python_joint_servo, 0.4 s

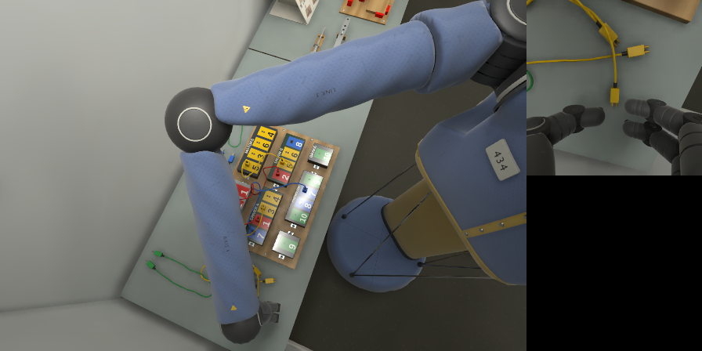R joints 90 11 -124 93 -56 -3 22, 714 30 920, 1 1 -100, -86 52 0, 22, tips 0 -23 159, 15 22 160, -15 22 160. Torso joints 937. Base. Camera 607 -16 2005, -8 -31 -95, -92 38 -5
arm.servo_j([1.564, 0.200, -2.158, 1.624, -0.979, -0.046, 0.387])
arm.gripper.move(0.022)
arm.move_thumb(0.000, -0.023, 0.159)
arm.move_index(0.015, 0.022, 0.160)
arm.move_middle(-0.015, 0.022, 0.160)
torso.move(0.937)
base.move(0.000, 0.000, 0.000)

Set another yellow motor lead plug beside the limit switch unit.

arm.servo_j([1.535, 0.191, -2.182, 1.599, -0.948, -0.062, 0.374])
arm.move_index(0.015, 0.022, 0.161)
arm.move_middle(-0.015, 0.022, 0.161)
